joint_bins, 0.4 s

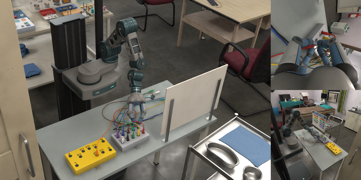R joints -92 92 30 128 28 -20 79, 517 19 66, 63 -43 -64, -2 -84 54, 23, tips 0 -23 158, 18 0 158, 0 18 158, -19 0 158. Torso joints 579. Base. Camera 1520 -893 1289, -60 53 -60, 63 77 5

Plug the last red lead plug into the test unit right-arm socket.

128 128 128 128 128 128 128 6 128 135 127 127 128 127 128 128 127 133 128 127 128 128 128 128
